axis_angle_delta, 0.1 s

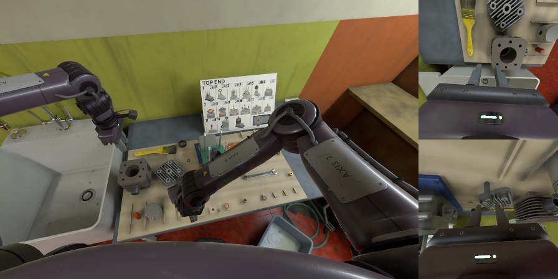R 391 140 864, 61 35 -71, -50 87 0, 31. L 477 363 991, 0 1 -100, -98 -19 0, 30. Base. Head 3 52. Camera 131 7 1495, 61 3 -79, 5 -100 0

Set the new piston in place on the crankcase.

right position: 0.0 0.0 -1.5
left position: 0.0 0.0 0.0
base: 0.0 0.0 0.0
head: -0.1 0.0
